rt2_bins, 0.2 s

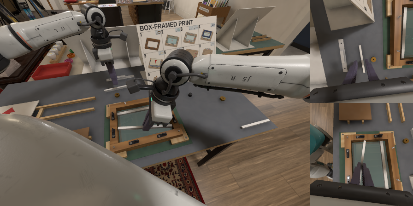R 311 153 41, -15 27 -95, 87 48 0, 8. L 461 413 61, 0 0 -100, -72 -70 0, 30. Base. Camera 139 34 422, 58 28 -77, 44 -90 0

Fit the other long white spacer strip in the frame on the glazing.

0 123 124 123 128 128 150 241 128 128 128 128 128 128 195 128 128 128
